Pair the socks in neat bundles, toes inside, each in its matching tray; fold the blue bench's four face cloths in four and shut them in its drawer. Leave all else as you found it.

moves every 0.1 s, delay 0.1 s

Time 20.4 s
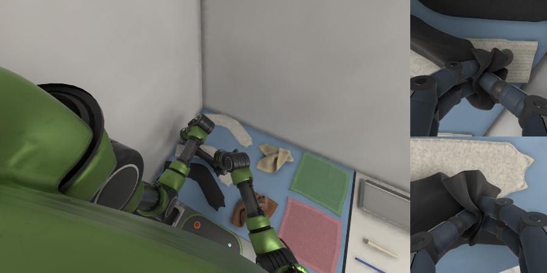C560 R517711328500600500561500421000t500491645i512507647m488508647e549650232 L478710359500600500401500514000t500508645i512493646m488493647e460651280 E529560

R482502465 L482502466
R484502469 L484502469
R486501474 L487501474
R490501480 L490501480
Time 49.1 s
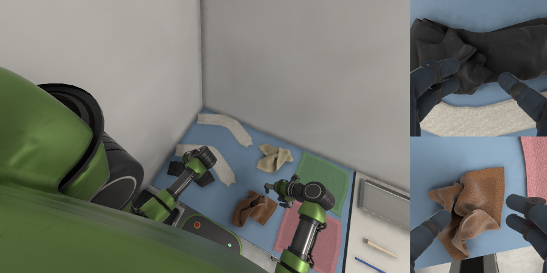C560 R576702293500600500578500437058t500462645i512537646m488537646e546651208 L482718332500600500412500548041t500529646i512472647m488472647e444650258 E529560

L476482505500492500500
L476483505500493500500
L482487503
L489493501500497501500
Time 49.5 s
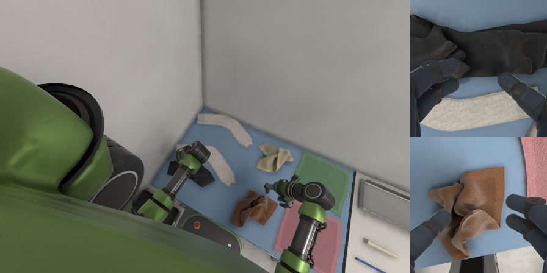C560 R576702293500600500578500437058t500462645i512537646m488537646e546651208 L475712334501600500409501540041t500530646i512472647m488472647e444649255 E529560

L496497500
hold
hold
hold
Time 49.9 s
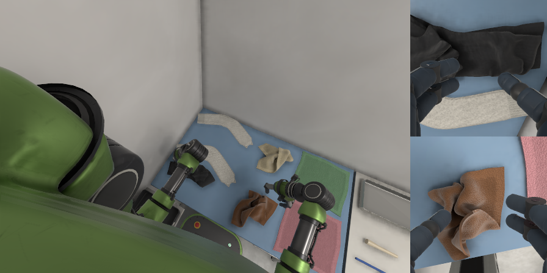C560 R576702293500600500578500437058t500462645i512537646m488537646e546651208 L473711334500600500408500539041t500530646i512472647m488472647e445649254 E529560

hold
L488507503500498500500t500497499i500502499m500501499
L477514505500496500500t500493498i500506498m500505499
L470519507500495500500t500497500i500502500m500501500
L471520506500494500500t500494499i500505500m500505500
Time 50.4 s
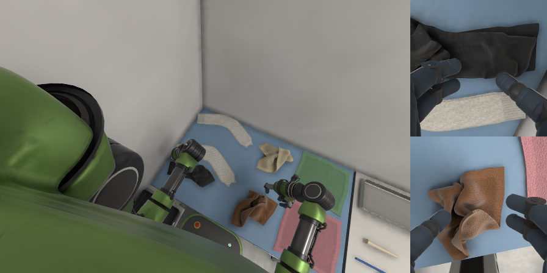C560 R576702293500600500578500437058t500462645i512537646m488537646e546651208 L469714336500600500407500536034t500525645i512475646m488474646e445649254 E529560

L476520505501494500500t500502501i500499501m500499501
L481520504501494500500
L486521503
L489521502m500499500
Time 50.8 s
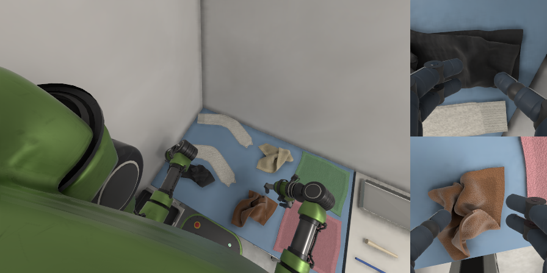C560 R576702293500600500578500437058t500462645i512537646m488537646e546651208 L461721338500600500405500530034t500526645i512475647m488474647e448649253 E529560

L493520500
L495517499
L497513499
L498510499
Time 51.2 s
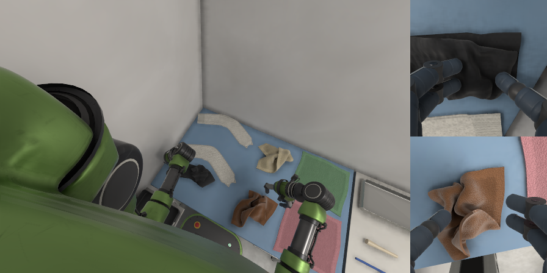C560 R576702293500600500578500437058t500462645i512537646m488537646e546651208 L459727338500600500404500529035t500527645i512475647m488474647e449650253 E529560

L499508500
L500507500
L500505500
hold
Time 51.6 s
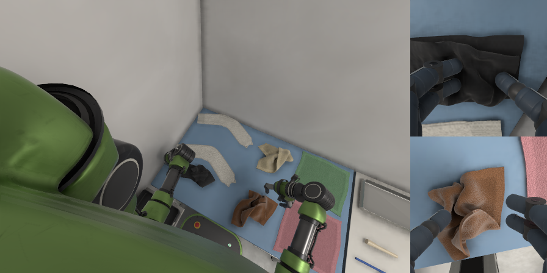C560 R576702293500600500578500437058t500462645i512537646m488537646e546651208 L459730338500600500404500529035t500527645i512475647m488474646e450650254 E529560

L500503499i500499500
Lt500501500
Li500498500
Li500498501
Lm500499501
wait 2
Li500497501
Lt500496500i500504500m500504500
L501503499
L502503499t500495500m500504500
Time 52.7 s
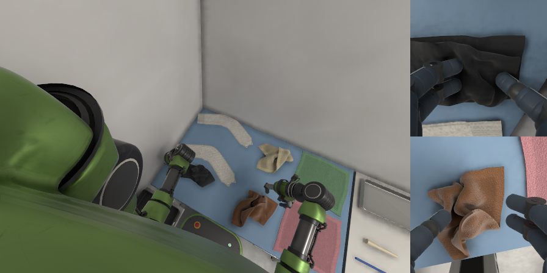C560 R576702293500600500578500437058t500462645i512537646m488537646e546651208 L459730338500600500404500529034t500527645i512475646m488475646e450650255 E529560

L502503498t500495500i500504500m500504500
L502503498m500504500
L502503498t500496501i500504501m500504501
L502503498t500496501m500504501
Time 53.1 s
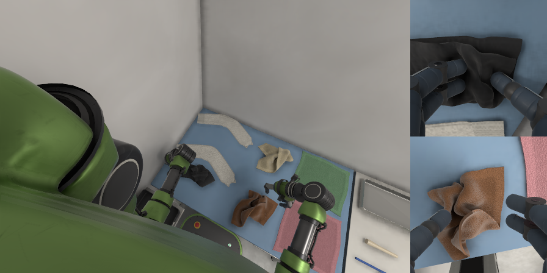C560 R576702293500600500578500437058t500462645i512537646m488537646e546651208 L460730338500600500404500529024t500521645i512480646m488479646e449650255 E529560

L502503498t500495500i500504501m500504501
L502503498t500494500i500504500m500505500
L502503498t500494500i500505500m500505500
L502503498t500495500i500505500m500505500
